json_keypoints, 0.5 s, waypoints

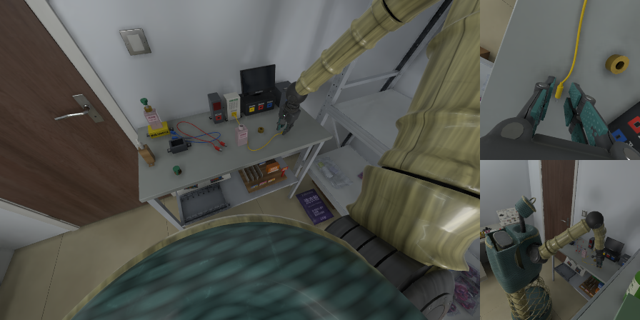R 659 -468 47, 20 -9 -98, 93 34 15, 28. Base. Head -20 52. Camera 120 -26 614, 58 -21 -79, -34 -94 0
{"arm": {"points": [635.8, -457.1, 164.3, 637.1, -476.7, 43.5, 681.5, -460.2, 50.8]}, "base": [0.0, 0.0, 0.000], "head": [-0.348, 0.908]}

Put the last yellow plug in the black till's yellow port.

{"arm": {"points": [667.2, -465.6, 137.2, 657.6, -468.3, 17.2, 676.8, -462.8, 17.2]}, "base": [0.1, 0.0, 0.001], "head": [-0.347, 0.907]}
